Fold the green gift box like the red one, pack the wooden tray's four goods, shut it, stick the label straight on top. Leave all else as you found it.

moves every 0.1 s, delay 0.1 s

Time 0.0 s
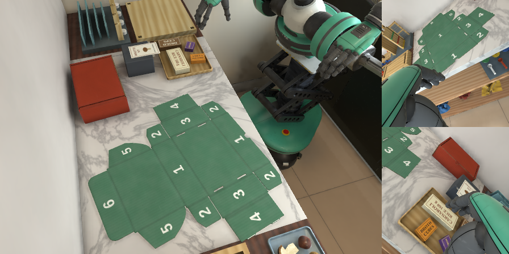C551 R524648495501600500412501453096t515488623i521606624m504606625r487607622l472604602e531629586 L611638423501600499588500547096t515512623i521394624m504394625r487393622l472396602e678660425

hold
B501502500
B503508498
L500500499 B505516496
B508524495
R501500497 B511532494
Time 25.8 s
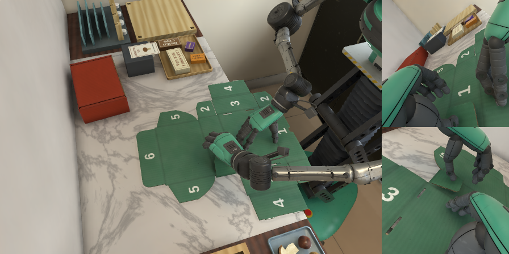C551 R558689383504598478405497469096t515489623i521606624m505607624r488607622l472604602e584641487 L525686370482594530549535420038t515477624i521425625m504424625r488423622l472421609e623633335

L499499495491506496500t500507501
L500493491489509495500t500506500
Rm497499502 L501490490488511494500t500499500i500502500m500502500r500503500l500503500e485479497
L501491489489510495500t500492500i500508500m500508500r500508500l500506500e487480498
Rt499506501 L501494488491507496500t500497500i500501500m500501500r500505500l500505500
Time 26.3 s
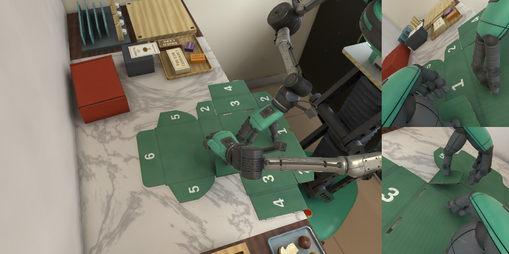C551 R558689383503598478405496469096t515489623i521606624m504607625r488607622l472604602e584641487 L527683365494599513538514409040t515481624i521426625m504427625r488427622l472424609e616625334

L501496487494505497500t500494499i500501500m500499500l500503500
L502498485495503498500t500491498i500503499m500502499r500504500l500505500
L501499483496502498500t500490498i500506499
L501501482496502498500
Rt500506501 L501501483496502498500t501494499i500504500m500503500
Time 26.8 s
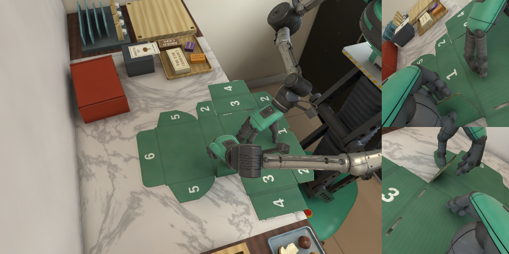C551 R558689383503598478405496468096t514488623i521606624m504607625r488607622l472604602e584641487 L529681357498600503533504406024t515470622i521432624m504430624r488433622l472431609e615621333

Rt500505501 L501501484496502498500t500503502i500501501m500503501
Rt500504501 L500501490i500501501m500503501
L499502496t500495500i500503500m500501500
Lt502479493i500511497m500505498
Lt500498500i500501500m500501500r500503500l500503500
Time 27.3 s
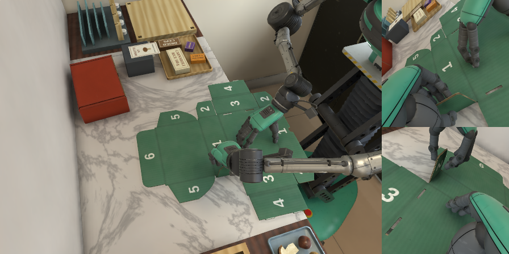C551 R558689383503598478405496468096t515488623i521606624m504606625r488607622l472604602e584641487 L531680353500600500531500405012t516463622i521438624m504434624r488433622l472431609e615620332

Lt500494498i500504499m500504499r500506500l500506500
Lt501487495i500508498m500506499r500506500l500506500
Lt503475488i499514495m500509497r500504500
Li499512496r500503500l500503500
Rt500504501 Li499514495m500506498r500506498l500503500
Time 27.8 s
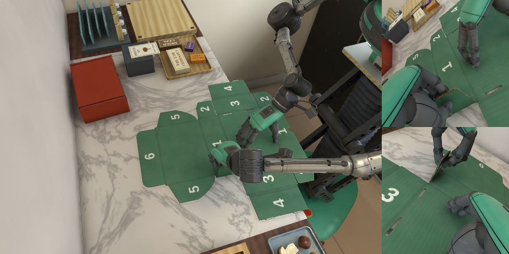C551 R558689383503598478405496468096t515488623i521606624m504606625r488607622l472604602e584641487 L531681353500600500531500405000t516454620i520442624m504440623r487439622l472438609e615620332

Rm498500501 Lt503482491m500507498
L497501499500500500500t503481491i500515494r501506498l501502500
Rt501504501 Lt503480490i500515494m500507498l501502500
Lt503479489m501508497l500502500
Li499515494l500502500
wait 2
Rm497499502 L497503498
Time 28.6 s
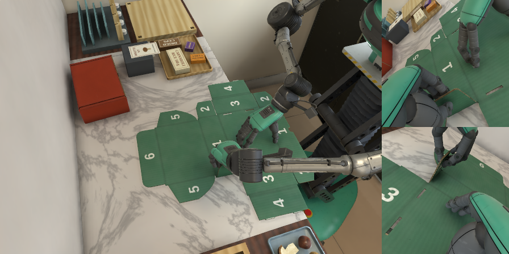C551 R558689383503598478405496468096t515488623i521606624m504607625r488607622l472604602e584641487 L530680353500600500531500405000t516455621i522443624m505442624r488441622l473443609e615620332

hold
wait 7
Lt503478489i498516493l500501500
hold
R498513502
R498508502
